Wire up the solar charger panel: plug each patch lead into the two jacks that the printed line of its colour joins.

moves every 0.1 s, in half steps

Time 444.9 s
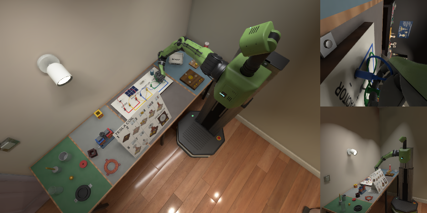C564 R495796458434553447563500422001t518534607i520555608m507545562r490543555e545712477

R501500506
R501502506500502500500
R501502506500502500500t501511494m500500501
Rt501513493i501487493
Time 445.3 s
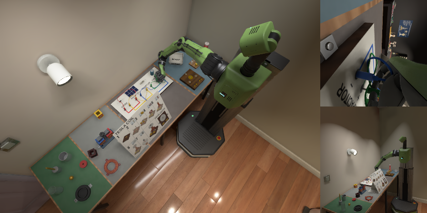C564 R495796459434553447562500422001t518535607i520555609m507545562r490543555e546712477

Rt502515492i502486491
Rt502517490i502484489
R500500500t502513493i503487492m500500499
hold
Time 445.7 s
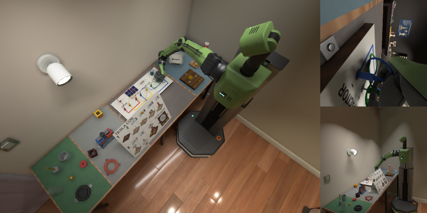C564 R495796459433553448562500421000t517535607i519555609m507545563r490543555e546712477

hold
Rt501511494i502489493
Rm500500501
Rt501512493i501488492
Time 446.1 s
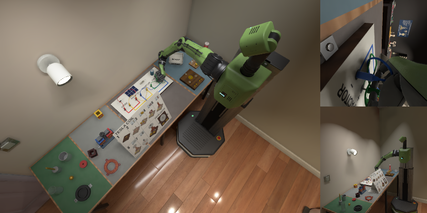C564 R495796459434553447562500422001t518535607i523556609m507545562r490543555e546712477

Rt502514492i499486490
Rt502516491i499484489
Rt503518490i502482488
Rt502513493i503486492m500500499
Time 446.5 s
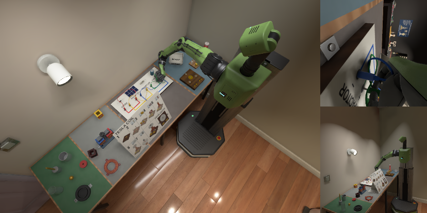C564 R495796460433553448562500421000t517535607i519555609m507545563r490543555e546712477

Rt501510495i502489494
Ri502489493
hold
Rt501512494i500487492m500500501
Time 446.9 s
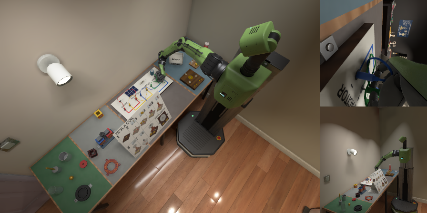C564 R495796459434553447562500422000t517535607i524556610m507545562r490543555e546712477

Rt502514492i497486490
Rt503515491i498484489
Rt503515492
Rt503510495i502488493m500500499
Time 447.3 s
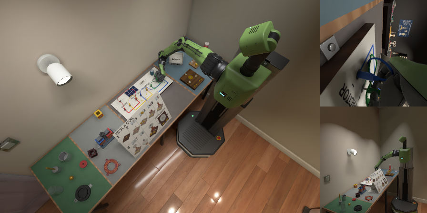C564 R495796460433553448562500421000t516536606i519555609m507545563r490543555e546712477

hold
R500502500
R500506500500504500500
R500508500500506500500
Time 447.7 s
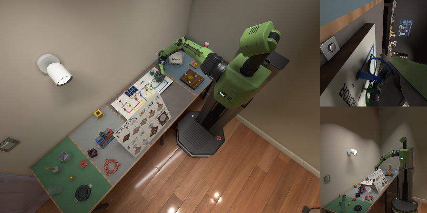C564 R495797460433553448561500421000t516535606i518555609m507545562r490543555e546713477

R499510503500506500500t502512494m500500501
R499510503500506500500t503514493i503486491
R498512501500506500500t503516491i503484489
R498510501500506500500t504518490i504482488
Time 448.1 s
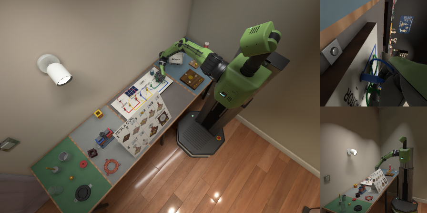C564 R495798460431553451558500419000t516536606i519556609m507545563r490543555e547714477

R499508503t504519489i504480486
Rt505521487i504479484
Ri505479484
hold
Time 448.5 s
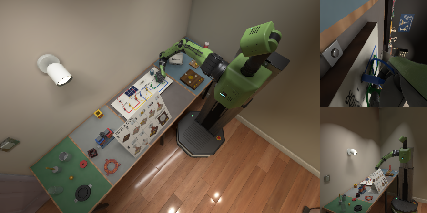C564 R495799460431553451557499418000t515536606i519556609m507545563r490543555e548715477

Rt505519489i504480486m500500501r500500501
R498502501501498502500t504511494i502490492m500499504r500499504
R500500500t503500499i500502497m500499508r500498508
R500500500500498500500t502494502i499508499m500499508r500499507
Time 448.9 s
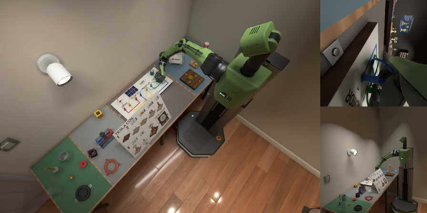C564 R495799460431553451558500418000t515536605i518557608m507544567r490542560e548715477

R499496498500498500500t502493503i499508500m500500503r500499506
R500486496500492500500t502494501i499506500m500500502r500499504
R499478494500488500500t501499499i500502500m500500502
R496474493500486500500i500499500m500500503
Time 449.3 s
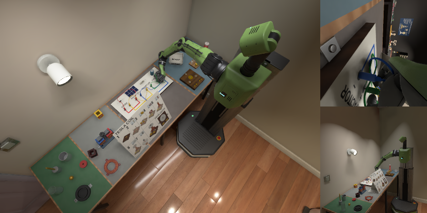C564 R495797459433553448562500421010t518529607i518565608m507544572r490540566e546712477

R497480495500490500500i500499500
R499490498500494500500t500503499i500497499r500500499
Rt500506498i501496498m500500497r500500497
hold
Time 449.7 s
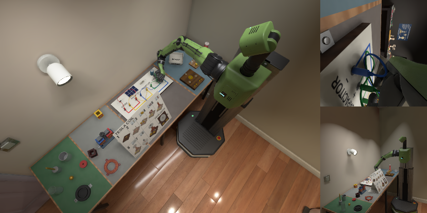C564 R494794459436553445566500424005t518533605i518562607m507544573r490540565e544710477

Rt500498501i500502501m500500501r500500501
Ri499503502
hold
R503498501
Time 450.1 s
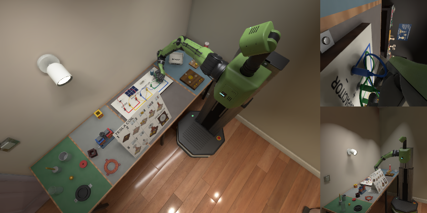C564 R494794459436553445565500424007t518531606i518563608m507544574r490540566e544710477

hold
R501498502
hold
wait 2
Rt500505500i501495500
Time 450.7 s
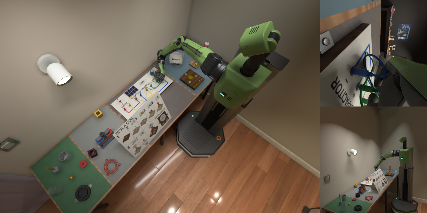C564 R495794459436553444566500425008t518531606i518564608m507544574r490540566e544710477

hold
Ri501495500
Ri500495500
Ri500495500
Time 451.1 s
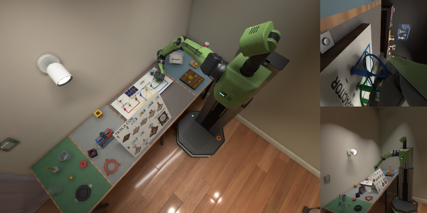C564 R495794459436553444566500425000t518536606i519557608m507544574r490540566e544710477

Rt500501500i501495500
Rt500500499i501497498
Rt500506496i501493495m500500498r500500498
Rt501510494i502490493m500500497r500500497
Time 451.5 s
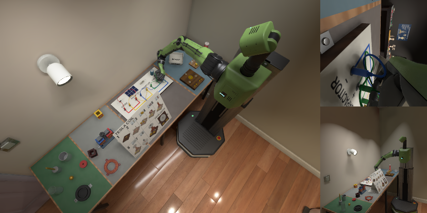C564 R495794459436553444566500425000t518536606i519554608m507544573r490540565e544710477

Rt501511494m500500497r500500497
Rt501512494i502488493m500500497r500500497
Rm500500497r500500497
Rt502513493i502488493m500500497r500500497
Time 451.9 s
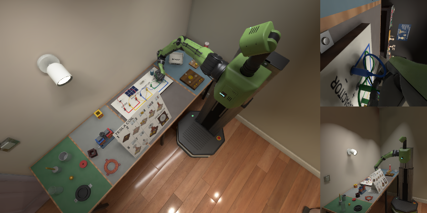C564 R494794459436553444566500425000t518537606i520553607m507544569r490540561e544710477

Rt502515492i502486491m500500497r500500497
Rt502516490i502484489m500500497r500501497
R501502502t502517490i503484489m500500497
R501506502500504500500t503518489i504483488m500500497r500501498
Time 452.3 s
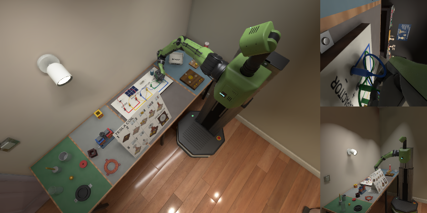C564 R494794459436553444566500425000t517538605i519552607m507544565r490541557e544710477

R499510503500506500500t503519488i504482487m500501498r500501499
R498512504500508500500
R497516507501508502500m500501499r499501499
R497518507501508502500
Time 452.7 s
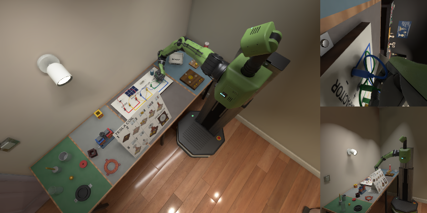C564 R494794459434553447563499422000t516539604i519553606m507545563r490542556e545712477

R497522507501508502500
R497522507500508500500
R501520509500508500500
hold
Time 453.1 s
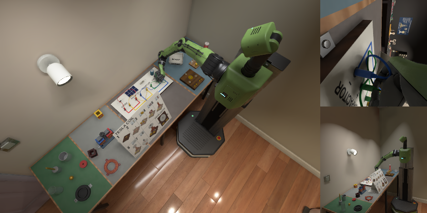C564 R494796459432553449560499420000t516539604i519553606m507545563r489543556e546713477

R501520509501504502500
R501518509
hold
R500514507501500502500
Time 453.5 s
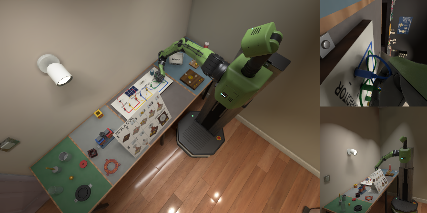C564 R494796459432554449559499420000t515539604i519553606m507545563r489543556e546713477

R500504504501494502500
R499498503499492503500
R501496502499494503500
R504496502499496503500
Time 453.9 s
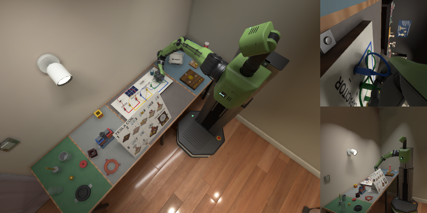C564 R493795459435554447563499422000t518541604i519553607m507545563r489543556e545712477

hold
hold
R504498502
hold
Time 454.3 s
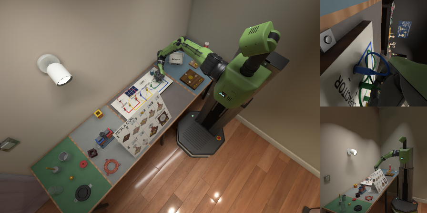C564 R493795459435553446563499423000t518541604i519551607m507545562r489543556e545711477

hold
Rt502518489i504482487
R505500504t502516490i503484488m500500501r501500501
R503500501t501506496i501495494m499501503r501499504
R500500500t500492500i499510499m499500506r500500507
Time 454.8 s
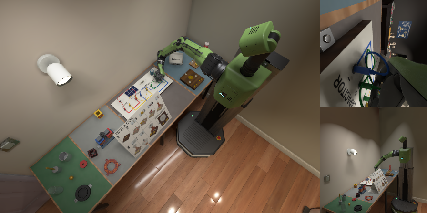C564 R493795459435553446563500423000t518541605i519551607m507545564r490542557e544711477

Rt500487501i498516500m500498509r500500507
Rt500485503i498516501m500498509r500499505
Ri499509501m500499507r500498504
R506498501t500494501i500502501m500500505
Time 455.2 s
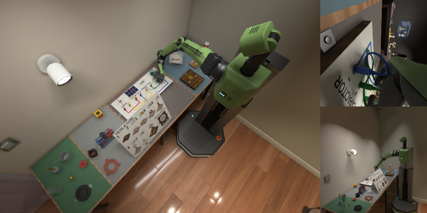C564 R493795459434553446563500423013t518527607i517568607m506543574r490541565e544711477

R512494509498496501500
R522486517497494499500
R529476524493492497500m500500499
R531466528491490496500t499500499m500500498
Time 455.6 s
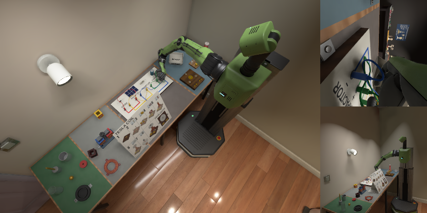C564 R497792462437552443566497425016t518524607i518567608m506543576r490540566e545710478

R530454526488486496500
R524448520488484496500t499501499
R516450514488486496500t500502500
R510464508491490496500
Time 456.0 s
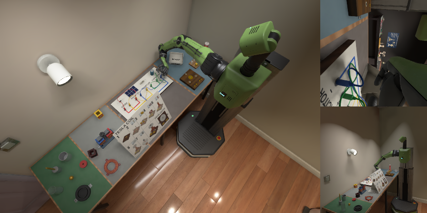C564 R503782466445549433573489432015t517525606i518567608m506543575r490540566e544708478

R507482503
hold
hold
R499500498
R499496498498498504500
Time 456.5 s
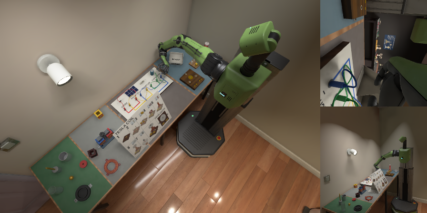C564 R503780467446548431574487434014t517526606i518567608m506543575r490540566e544707478

R501490497496494512500
R504482495493490519500
R507476496491486524500
R507472496489484528500
